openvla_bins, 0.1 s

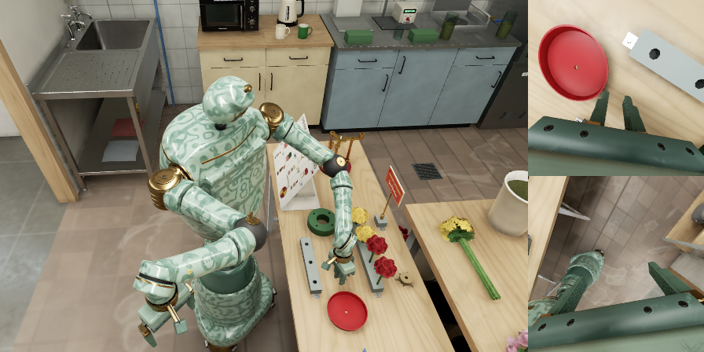R -225 358 882, -2 72 70, -64 53 -56, 110. L 293 398 1398, 4 81 58, -38 -53 76, 26. Base. Camera 2118, 2 -72 -70

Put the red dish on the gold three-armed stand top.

128 128 128 128 128 128 255 127 136 126 128 128 128 60 128 128 128
